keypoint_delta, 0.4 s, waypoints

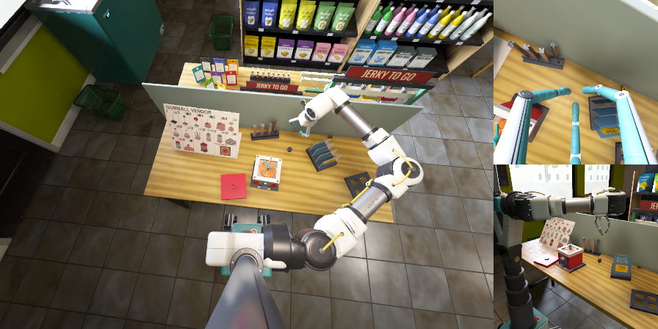R 282 868 551, 3 96 29, 98 3 -20, 31, tips 0 -21 199, 19 11 199, -19 11 199. Base. Camera 1126, 0 93 36, 100 1 0

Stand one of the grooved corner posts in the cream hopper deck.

R452531542505508474507485535t500500500i500500500m500500500 B500500500
